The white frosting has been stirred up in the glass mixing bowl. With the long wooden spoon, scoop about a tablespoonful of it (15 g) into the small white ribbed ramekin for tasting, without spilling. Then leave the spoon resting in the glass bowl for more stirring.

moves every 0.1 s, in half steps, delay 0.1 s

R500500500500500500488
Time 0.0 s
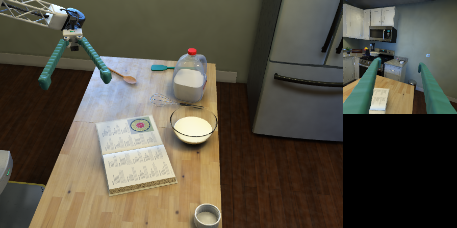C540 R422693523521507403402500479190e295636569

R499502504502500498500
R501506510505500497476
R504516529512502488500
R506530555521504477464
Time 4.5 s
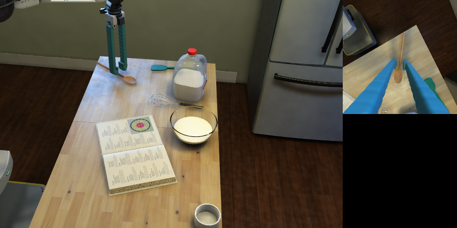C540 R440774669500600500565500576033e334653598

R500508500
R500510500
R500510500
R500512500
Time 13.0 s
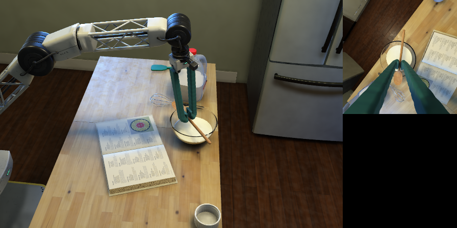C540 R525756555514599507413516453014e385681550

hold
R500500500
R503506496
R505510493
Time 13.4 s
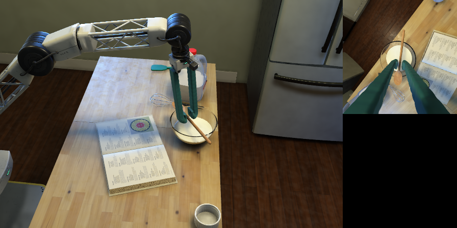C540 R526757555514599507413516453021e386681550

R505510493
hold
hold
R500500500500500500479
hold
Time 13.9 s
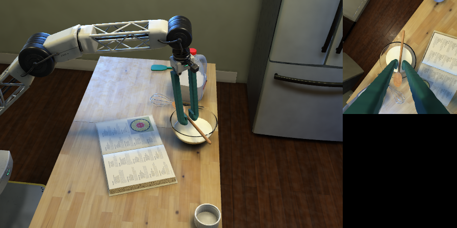C540 R526758554514599507413516453021e386681549

hold
hold
hold
hold
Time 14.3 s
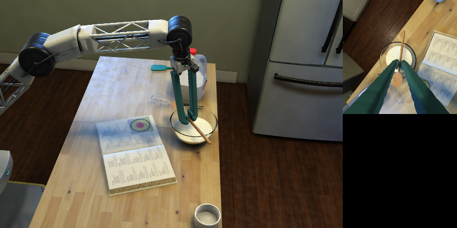C540 R526758554514599507413516453011e386681549

hold
hold
R500498500
R502492498496500497500
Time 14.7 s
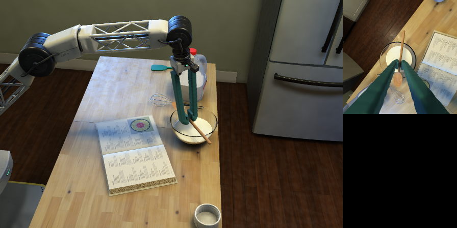C540 R526758554514599507413516453010e386682549

R505480497493500495500
R509462491483500492500
R514448484473500488500
R524448471466500485500
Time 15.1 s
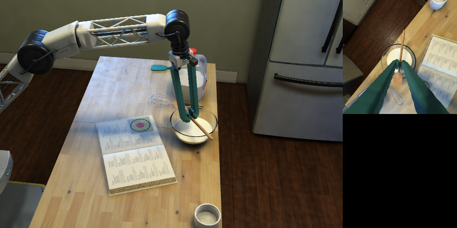C540 R528753553518598500414515452010e385680552

R532456460462500483500
R534468458462502483500
R534472460464502483500
R532484460466502483500
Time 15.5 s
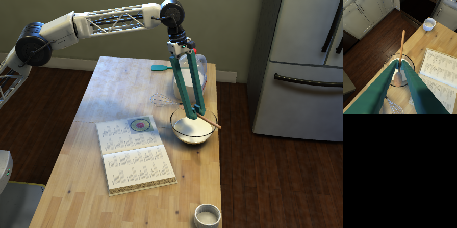C540 R534744545528593476415512449010e380676560

R532498462468500483500
R529506466468500483500
R526510471472500484500
R519506480480500487500
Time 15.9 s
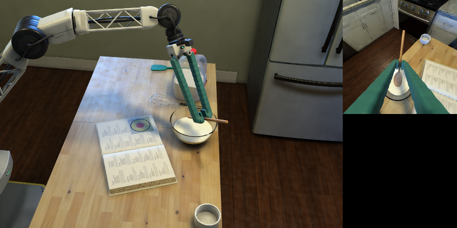C540 R541744537538580454416509447010e374672567

R510504487487498492500
hold
R500500498
R500500498
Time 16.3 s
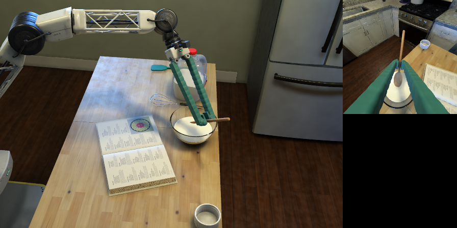C540 R543745535541576450417509445010e372670569

hold
R500500500
R498506502498500498500
R497514504496500497500
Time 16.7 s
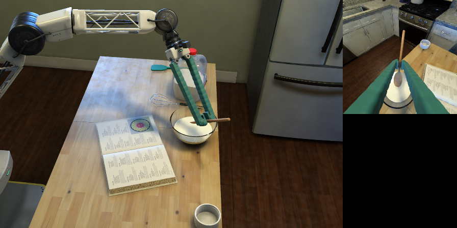C540 R543745535541576450417509445010e372670569

R495522509496500497500
R492530511498500500500
R490530513
R492528513502500502500
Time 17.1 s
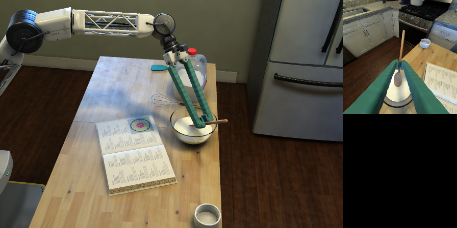C540 R541751537542574448417509445010e370669570

R492526515504500503500
R492526513506500503500
R494528513508500503500
R494530511513500508500
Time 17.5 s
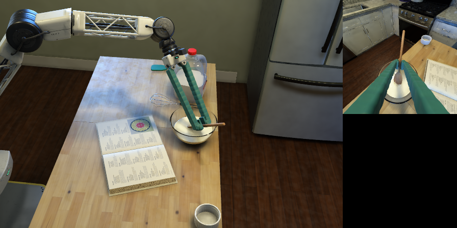C540 R540757540541576450417510446010e370669571

R495530507519500511500
R495524503524500514500
R497516504526500514500
R497508506524500514500
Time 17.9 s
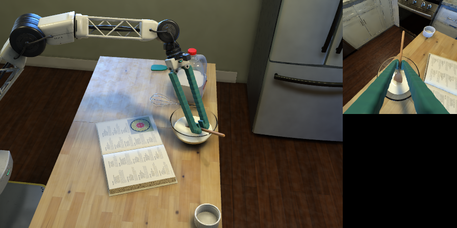C540 R539762541535585461416510447010e374671567

R497502506519500511500
R497496506515500508500
R497490506513500506500
R495486505511500506500
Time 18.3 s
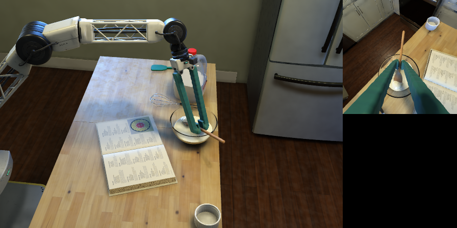C540 R538762543528592474415511449009e381677561

R495474505507500505500
R498466502
R500454498496500497500
R503444494489500494500
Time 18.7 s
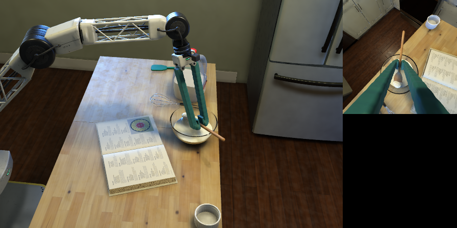C540 R538756544526594477415511449009e383679560

R508432487481500489500
R513434480476500486500
R511444479478500487500
R508460485481500489500
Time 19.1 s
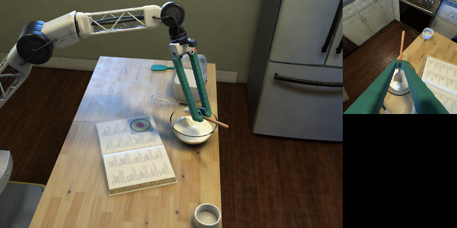C540 R540741540534587464416511447009e379675564

R505480493
hold
hold
hold
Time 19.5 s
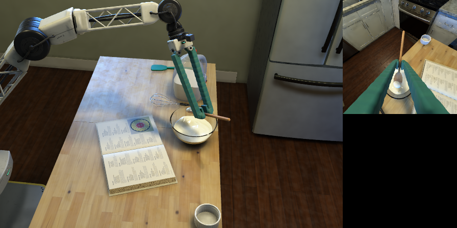C540 R541739539536584460416510447009e377674566

hold
R500500500498500500500
hold
hold
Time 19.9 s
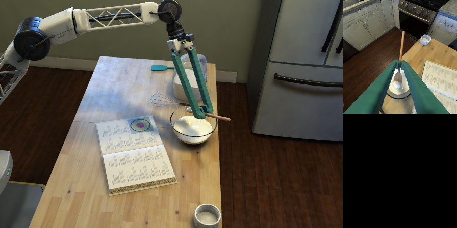C540 R541739539536584460416510446009e377674566

hold
hold
hold
hold
